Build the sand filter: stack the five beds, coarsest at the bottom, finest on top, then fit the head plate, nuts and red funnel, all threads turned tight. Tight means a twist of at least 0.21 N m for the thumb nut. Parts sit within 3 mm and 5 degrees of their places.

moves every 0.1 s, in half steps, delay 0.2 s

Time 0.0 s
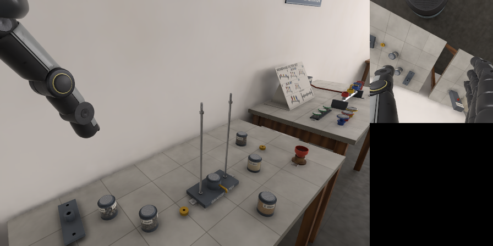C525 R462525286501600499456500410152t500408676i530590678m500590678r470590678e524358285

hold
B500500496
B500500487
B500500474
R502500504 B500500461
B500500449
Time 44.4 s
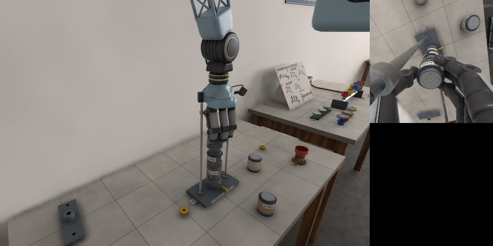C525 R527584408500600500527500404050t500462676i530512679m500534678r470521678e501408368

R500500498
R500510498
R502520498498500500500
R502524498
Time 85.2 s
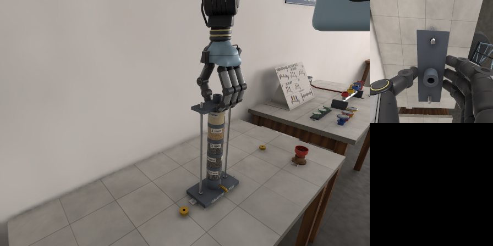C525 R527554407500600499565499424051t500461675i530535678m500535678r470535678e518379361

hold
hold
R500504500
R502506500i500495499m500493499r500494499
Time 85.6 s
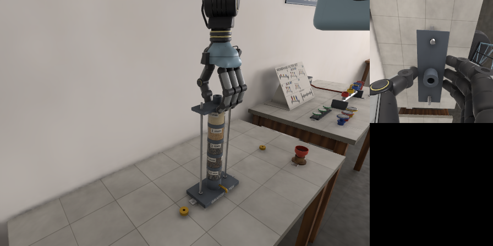C525 R527554407500600499564499424051t500461675i530535678m500535678r470535678e518379362

Rt500504502i500503501m500501502r500506502
Rt500483507i500530505m500518505r500530505
Rt500460505i500564496m500543503r500567493
Rt500449499i500574484m500548499r500579479
R500498500t500459495i500554481m500534496r500560476
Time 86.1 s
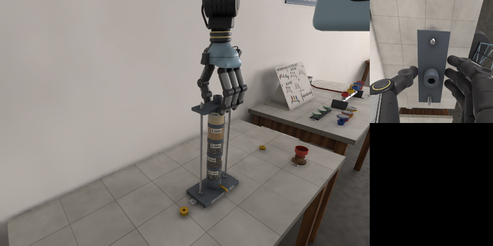C525 R527555407500600499564499424065t500456680i530550682m500544682r470551682e519379362

Rt500478495i500526486m500520495r500526485
Rt500490496i500515489r500512491
Rt500494497i500511491
R500496500t500498498m500499499
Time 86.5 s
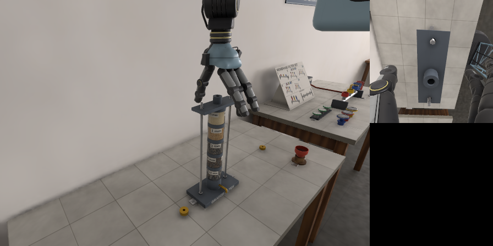C525 R527555407500600499564499424150t500412678i530614666m500585680r470620661e519379362

R500474500t500503499m500494500
R500448500t500507500m500491500
R498424496t500510500m500490500
R493416489500502500500t500511500m500490500
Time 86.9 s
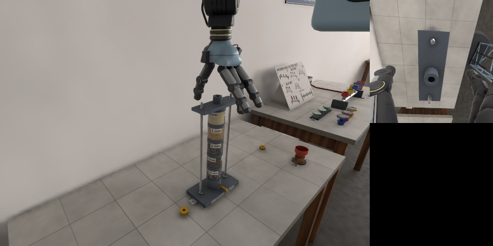C525 R527552407500600499565499424152t500411676i530624657m500586678r470624657e518378361

R478432474500506500500t500510500m500489500
R460460455500512500500t500508500m500489500
R438488431500518498500t500506500m500489500
R421506415500524498500t500506500m500489500
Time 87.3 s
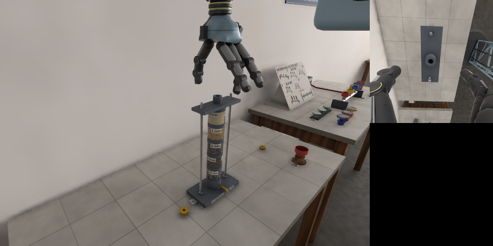C525 R524537404499600499562500422127t500423676i530624657m500573678r470625657e518368349

R419528411500526500500t500506500m500489500e448510446
R428548420500524500500t500508499m500489500e454524470
R447576439498522500500t500508499m500489500
R459598456498518500500t500509499m500488500
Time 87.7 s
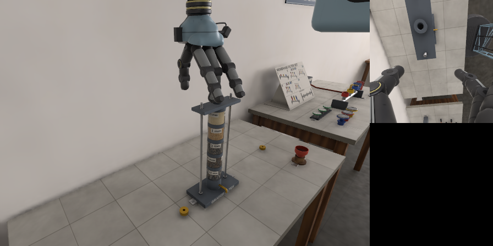C525 R509540387500600500548500412107t500430677i530624657m500560678r470625657e509367335

R472620470500514502500t500509500m500488500
R482628480500510502500t500509500m500488500
R491618489500506502500t500509500m500488500
R493602493500504502500t500509500m500488500
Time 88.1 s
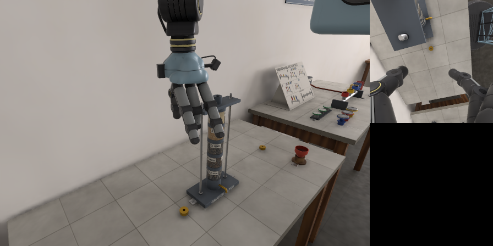C525 R501561378501600500537500407084t500439676i530624657m500546678r470625657e500379341

R494592496t500509500m500495500
R498588498t500510500m500495500
R502586502t500511500m500497500e563580612
R500586502t500512500e558586599
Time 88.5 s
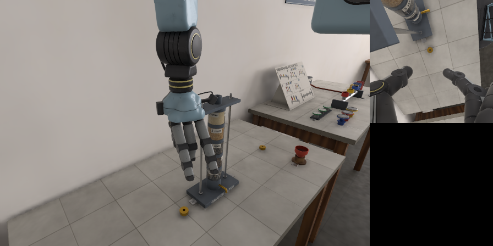C525 R500582376501600500535500406064t500449676i530624657m500535678r470625657e502396361

R498598500t500512500
R500614500t500501500m500496499
R502616502t500501500m500499500
R500608502t500502500
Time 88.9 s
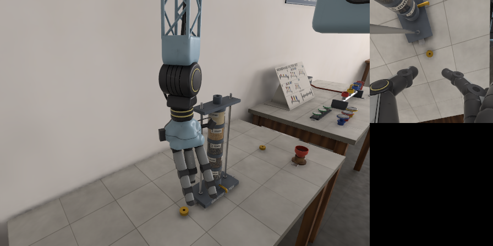C525 R500601376500600500535499406049t500461676i530624657m500532678r470625657e511414380

R500586498t500502500m500499500
R500562498t500508498i500496503m500490497r500496503
R502534500t500502500i500501500m500501500r500500499
R502514502t500503500r500501499
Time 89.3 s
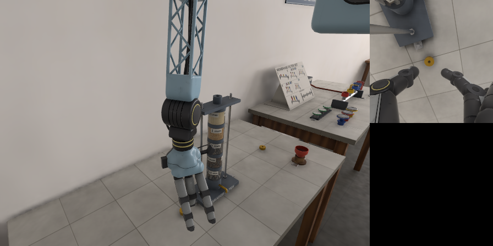C525 R499622376500600499535499406046t500462676i530624657m500531678r470625657e516437390

hold
hold
R498514502t500501500
R496530506
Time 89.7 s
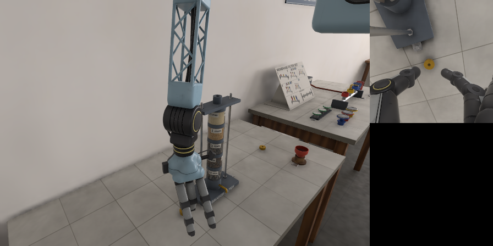C525 R500625377500600500535500406043t500465676i530625656m500531678r470625656e517442392

R496544506
R498548506
R500544504502500500500
R502532502
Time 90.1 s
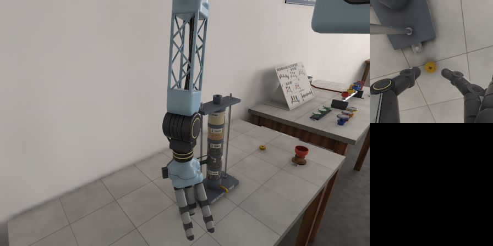C525 R499630377500600499535499406043t500465676i530625656m500532678r470625656e516447392

R500516500
hold
hold
hold
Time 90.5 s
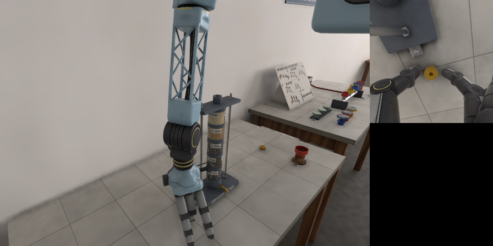C525 R499637378500600500535500406043t500465676i530625656m500532678r470625656e517454392

Rt500502500m500498500
Rt500505500m500495500
hold
Rt500505500m500495500
Rt500505500m500495500
Rt500505500m500495500
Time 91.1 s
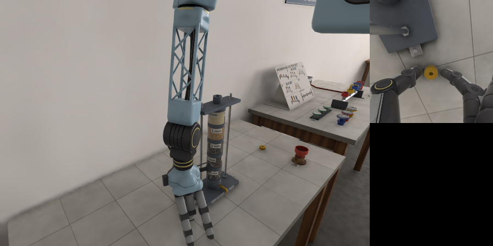C525 R499637378500600500535500406036t500469676i530625656m500528678r470625656e517454392

Rt500505500m500495500
Rt500501500m500495500
Rt500502499i500499501m500496499r500499501
Rt500505498i500495504m500491497r500495505
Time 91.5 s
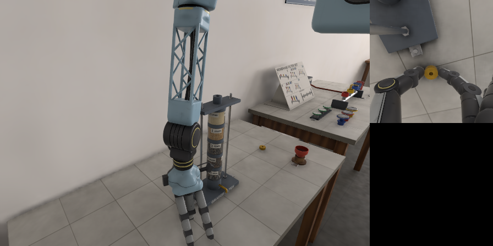C525 R499637378500600500535500406027t500473676i530625656m500524678r470625656e517454392

Rt500510497i500493506m500486495r500493506
Ri500493506m500486495r500493506
R500496500t500510497i500492506m500486495r500492506
R500476500i500492506r500492506
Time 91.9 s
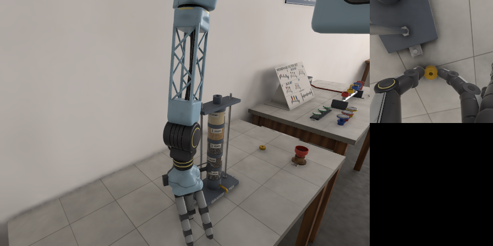C525 R499637378500600500535500406025t500474676i530620661m500522678r470620661e517454392

R500452500i500492506r500492506
R500418500i500492505r500492505
R500394500i500492505r500492505
R498378498i500492505r500492505
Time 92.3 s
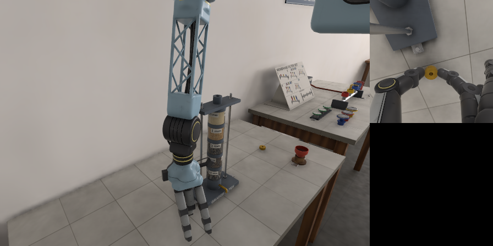C525 R499630378500600500535500406025t500474675i530612667m500522678r470611668e517449392

R497374494i500492505r500492505
R495370494e450362422
R493374493e440364403
R493392491e438386399
